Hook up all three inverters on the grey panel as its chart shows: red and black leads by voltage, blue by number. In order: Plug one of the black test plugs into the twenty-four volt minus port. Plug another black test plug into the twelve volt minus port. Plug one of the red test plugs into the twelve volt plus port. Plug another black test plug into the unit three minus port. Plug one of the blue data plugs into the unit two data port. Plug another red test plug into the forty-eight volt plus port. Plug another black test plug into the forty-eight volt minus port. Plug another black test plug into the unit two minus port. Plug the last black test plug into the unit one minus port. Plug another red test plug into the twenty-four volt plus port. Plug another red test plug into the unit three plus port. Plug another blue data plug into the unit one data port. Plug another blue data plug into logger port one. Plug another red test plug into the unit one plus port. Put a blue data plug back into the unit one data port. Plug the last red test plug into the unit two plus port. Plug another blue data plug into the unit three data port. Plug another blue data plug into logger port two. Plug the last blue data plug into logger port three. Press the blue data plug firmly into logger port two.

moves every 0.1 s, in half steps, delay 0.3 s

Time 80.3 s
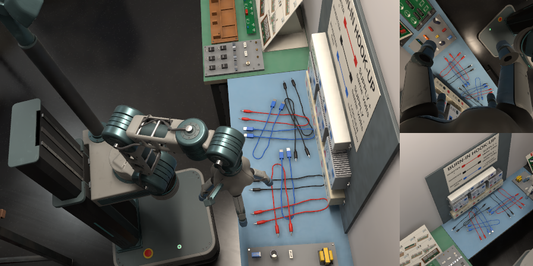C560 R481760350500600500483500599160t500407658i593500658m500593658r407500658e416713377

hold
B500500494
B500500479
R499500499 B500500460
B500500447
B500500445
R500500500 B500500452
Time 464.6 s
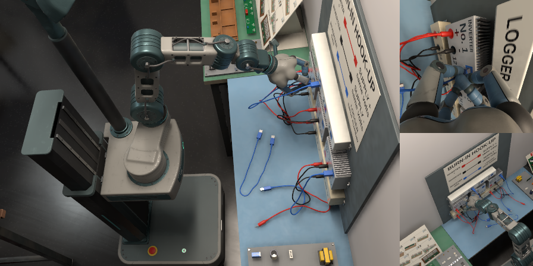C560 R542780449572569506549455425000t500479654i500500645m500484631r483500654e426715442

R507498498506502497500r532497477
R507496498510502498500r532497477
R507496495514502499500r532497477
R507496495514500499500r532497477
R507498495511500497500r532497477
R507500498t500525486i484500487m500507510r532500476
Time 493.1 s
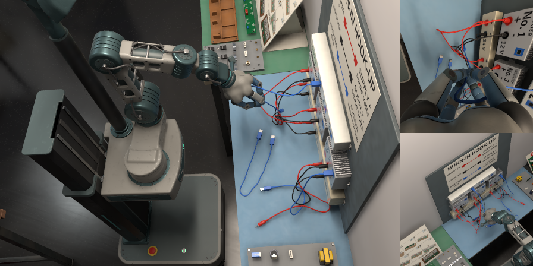C560 R500786439554584502562462431000t500492660i510500659m500510659r491500661e395713442

R477494501500500508500
hold
hold
hold
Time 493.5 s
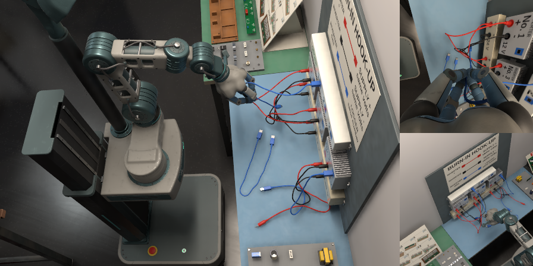C560 R494782440548588502565466432000t500492660i510500659m500510659r491500661e392713442

hold
hold
hold
hold
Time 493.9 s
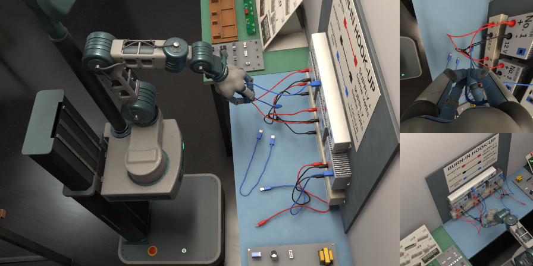C560 R494782440547588502565466432000t500492660i510500659m500510659r491500661e392713442

R504498493
R509498487
R519500476
R524498468499502501500
R526494459
R525492458
R522490458
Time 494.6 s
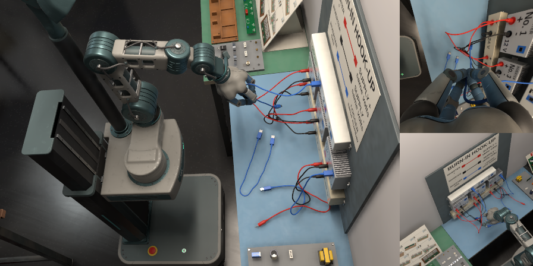C560 R497782436547588502565466431000t500492660i510500659m500510659r491500661e396713442

R519488461
R514488470
R509492478
hold
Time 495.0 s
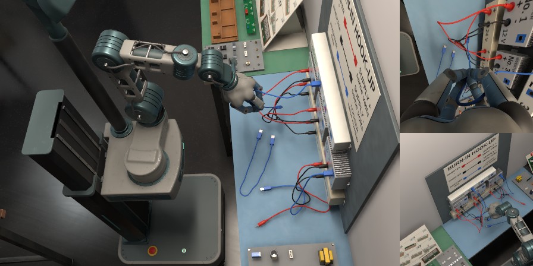C560 R501780428547588501564467431000t500492660i510500659m500510659r491500661e402713442

R501498496
hold
hold
hold
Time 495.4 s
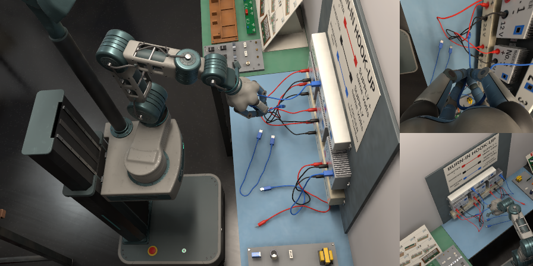C560 R503779424547588501564467431000t500492660i510500659m500510659r491500661e404713442

hold
hold
R503504503
R509510505
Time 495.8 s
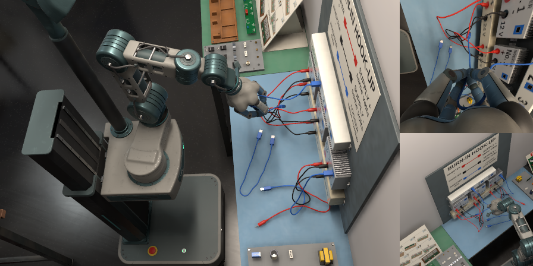C560 R503779424547588501564467431000t500492660i510500659m500510659r491500661e404713442

R519520509
R526526510501500499500
R532524513
R536518514
R542510514
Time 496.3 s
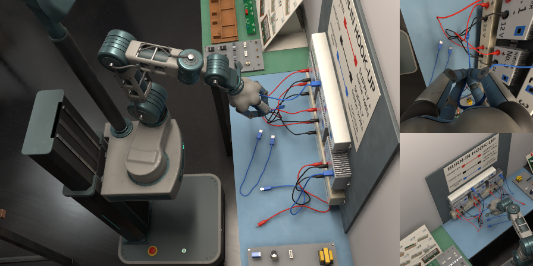C560 R506782425547588501564467431000t500492660i510500659m500510659r491500661e407712441

R540504512500500497500
R531500507
R520498505
R511498502501500499500
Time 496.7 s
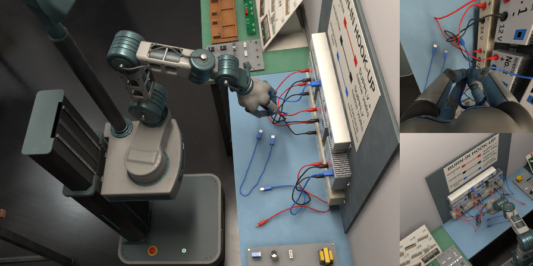C560 R514785428547588501564467431000t500492660i510500659m500510659r491500661e414713439

hold
hold
hold
hold
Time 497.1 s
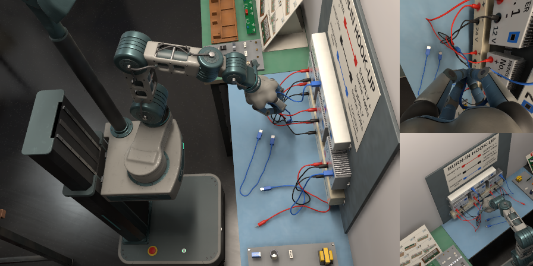C560 R518785429548588501564466431000t500492660i510500659m500510659r491500661e417713439

hold
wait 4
Re498498487
hold
Re496504478
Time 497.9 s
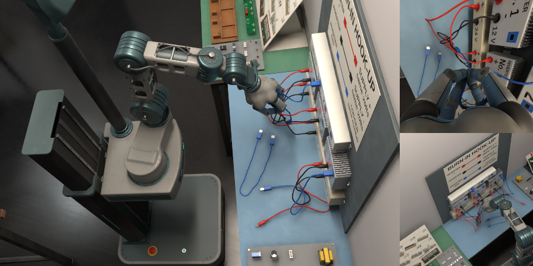C560 R518785429548587502564466431000t500492660i510500659m500510659r491500661e417713439

Re497504476
Re496506475
Re499504475
R499500501e497504473
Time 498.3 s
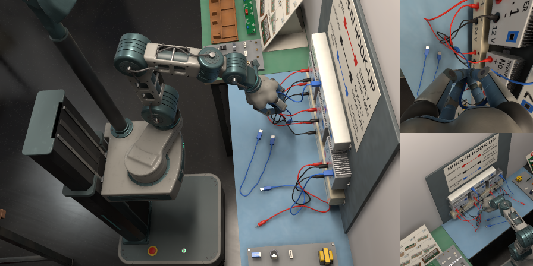C560 R518785429549587501563466431000t500492660i510500659m500509659r491500661e416713435

R500498508e499502483
R502494518
R502488534500498500500
R502480540
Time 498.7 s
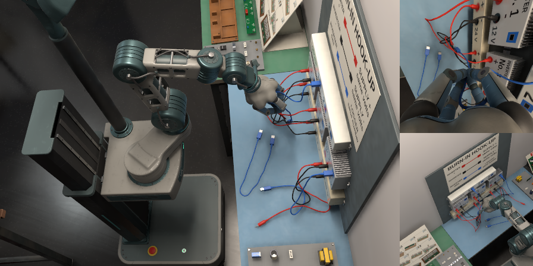C560 R518785429549587501564466431000t500492660i510500659m500509659r491500661e415714431

R502466537
R501452528
R501436517
R499428510
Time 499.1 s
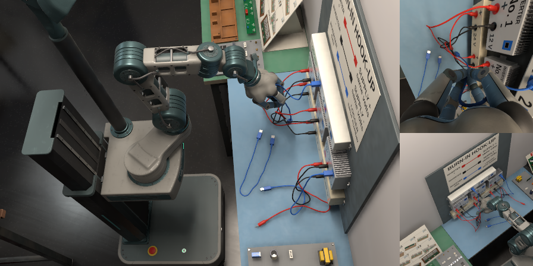C560 R518782436548587502564466431000t500492660i510500659m500510659r491500661e415714431

R497426506
R492430503
R475444504499500501500
R455462502
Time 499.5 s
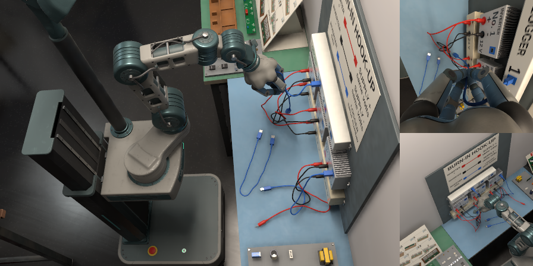C560 R518768440549587502564466431000t500492660i510500659m500509659r491500661e415714430

R435482503500500503500
R419500502500500506500
R418516501499500507500
R424526501499500507500
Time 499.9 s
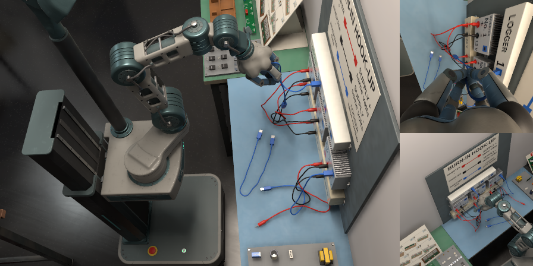C560 R511758440548588502564466431000t500492660i510500659m500509659r491500661e408715430

R435538497499500507500
R446542497500500508500
R460534499499500507500
R476522500e487508488
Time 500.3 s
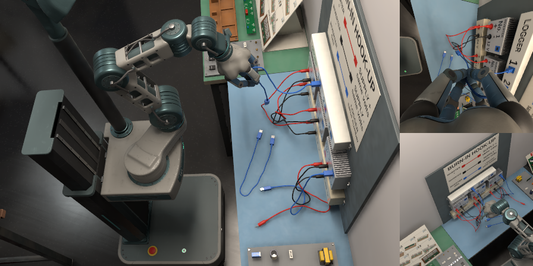C560 R495762441545589502566468432000t500492660i510500659m500509659r491500661e395719429

R487512499500500503500
hold
hold
hold
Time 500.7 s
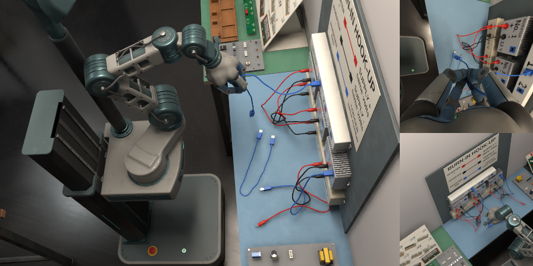C560 R487768441542591501567470432000t500492660i510500659m500509659r491500661e390722427

hold
hold
hold
hold
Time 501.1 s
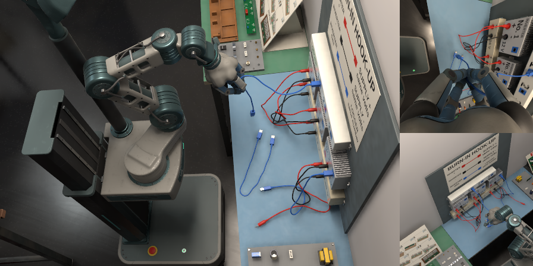C560 R487768440541591502567471432000t500492660i510500659m500509659r491500661e391722427

hold
hold
hold
hold
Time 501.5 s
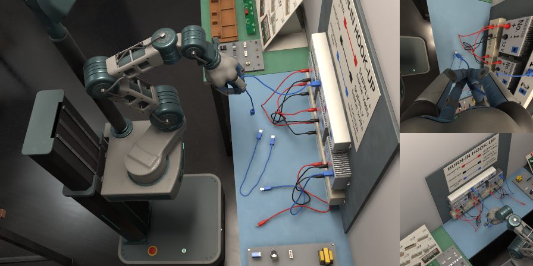C560 R487768440541591502567471432000t500492660i510500659m500509659r491500661e391722427

hold
R500502500
R497510506499498504500
R494520513499496507500
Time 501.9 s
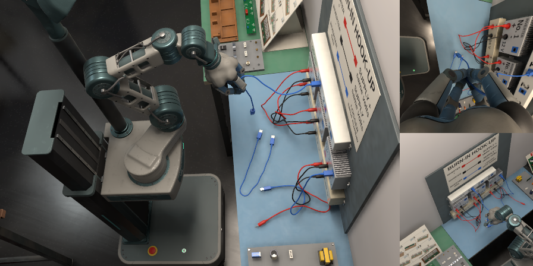C560 R487768440541591502567471432000t500492660i510500659m500509659r491500661e391722427

R490538520498490511500
R486552528498486514500
R484560532498484517500
R483562533497482519500
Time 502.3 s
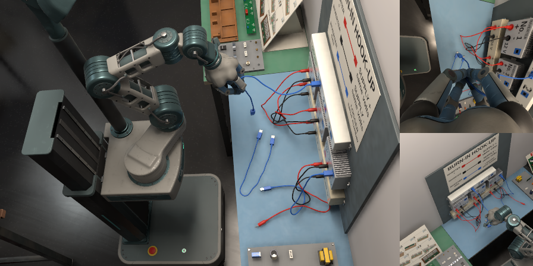C560 R486771442538593502569473433000t500492660i510500659m500509659r491500661e392721426

R484562529498482517500
R485560522501484514500
R491554510501488511500
R497548497499492507500
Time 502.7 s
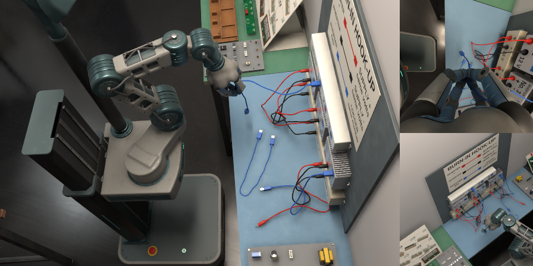C560 R483784449526597503580481443000t500492660i510500659m500509659r491500661e398718426

R505540486500494503500
R510532474501494501500
R513528465
R515526462500498500500
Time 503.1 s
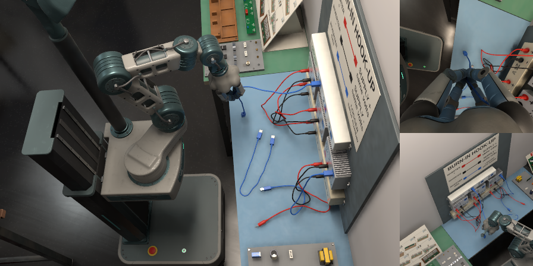C560 R481795450518598504585486449000t500493660i510500659m500509659r491500661e402717426

R515526462
R517528464500500497500
R517532467e519494515
R517534469500500497500e524490522
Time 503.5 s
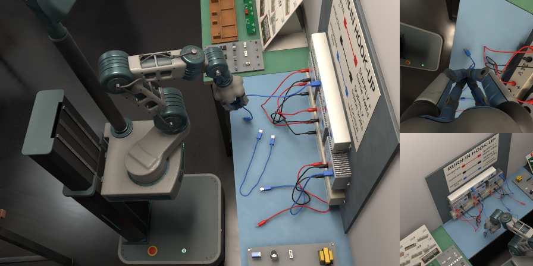C560 R484801443518598505587487452000t500493660i510500659m500509659r491500661e405717427

R516534474e529490518
R517534475e533490511
R516536479e537490510
R513536482e537492510
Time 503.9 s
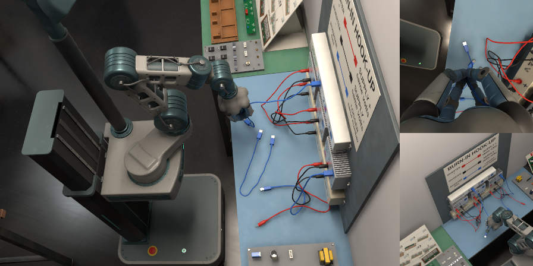C560 R487808437519598505586486452000t500493660i510500659m500509659r491500661e410715430

R511528485e529494507
R508518491e520496502
R504508496e510498501
hold
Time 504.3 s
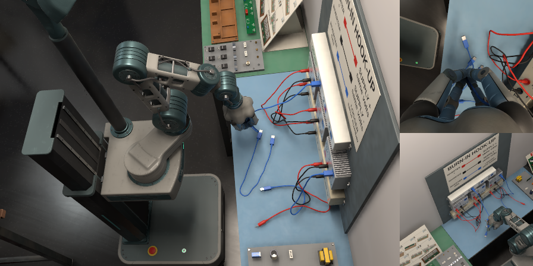C560 R491816432519598505586486452000t500493660i510500659m500509659r491500661e418713431

hold
Rt500536473i454500458m500454459r549500455
Rt500523483i467500472m500467473r535500471
Rt500497495i496500491m500496492r502500492
